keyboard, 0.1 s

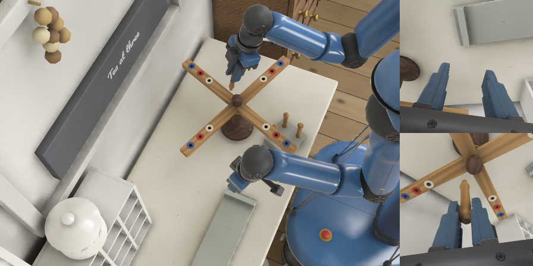R 17 1286 846, -28 95 -10, 45 4 -89, 17. L 26 1381 557, -18 97 17, -71 0 -70, 46. Base. Camera 2239, -5 89 46, 100 6 0

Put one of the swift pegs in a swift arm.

R> a22 f2 w16 e6 l1 x9
